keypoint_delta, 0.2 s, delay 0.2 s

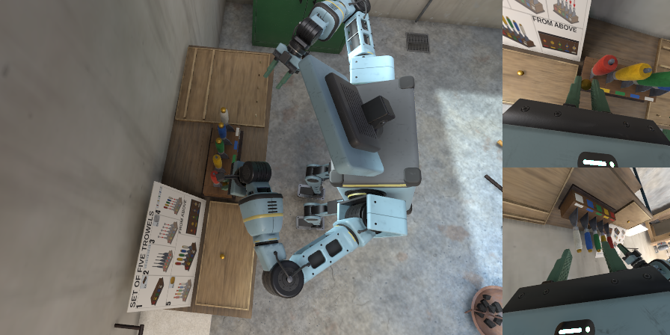R 103 974 663, -56 65 -52, 68 0 -74, 56. L -69 1043 274, -50 87 5, 10 0 99, 19. Base. Camera 1282, 2 95 31, 100 -2 0

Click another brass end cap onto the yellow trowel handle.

R500500500 L500454572498501482502501519 B500500500
